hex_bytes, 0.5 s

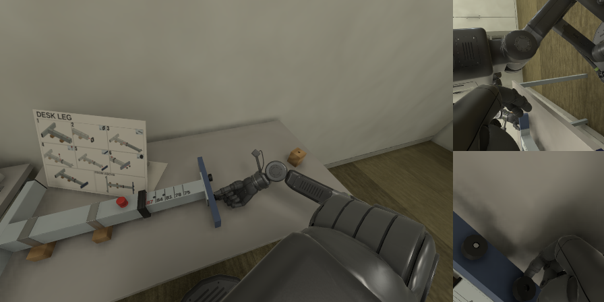R -16 520 303, -95 -2 -32, -6 99 12, 19, tips 14 24 124, 16 71 126, 7 44 70, -10 42 62, -22 41 57. L -434 405 -158, 16 66 74, -98 -1 22, 81, tips 15 2 124, 23 -94 125, 6 -95 125, -10 -41 66, -22 -40 59. Base. Head -37 42. Camera 579, 2 70 71, 100 -3 0

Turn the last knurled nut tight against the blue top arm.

8027FF805800800800FBD7808AA7FE8827517EF800800800800800800800800800800800800800800800266800800800800800800800800800800800800800800800800800800800800
